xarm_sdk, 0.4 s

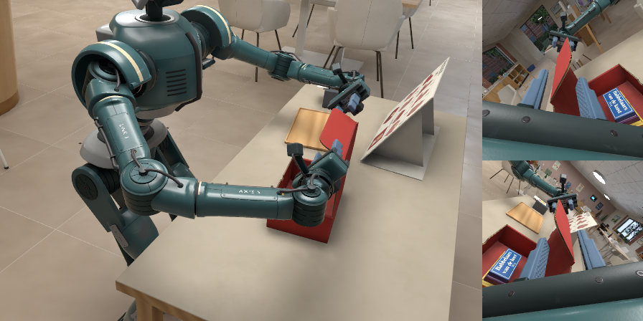R 545 -108 246, -11 99 1, 61 6 79, 43. L 524 113 246, 11 -99 0, -63 -7 -77, 42. Base. Camera 709 -992 746, -33 79 -52, 90 42 7
right.set_servo_cartesian([544.6, -108.3, 246.2, 89.3, -37.9, -173.5])
right.set_gripper_position(332)
left.set_servo_cartesian([523.8, 113.5, 246.2, -90.1, -39.2, -173.9])
left.set_gripper_position(323)
base.move(0.0, 0.0, 0.0)

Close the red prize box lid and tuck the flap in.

right.set_servo_cartesian([581.8, -106.0, 206.6, 87.8, -77.7, -171.6])
right.set_gripper_position(604)
left.set_servo_cartesian([560.6, 118.7, 206.6, -91.2, -78.6, -172.9])
left.set_gripper_position(600)
base.move(-0.2, 0.0, 0.0)
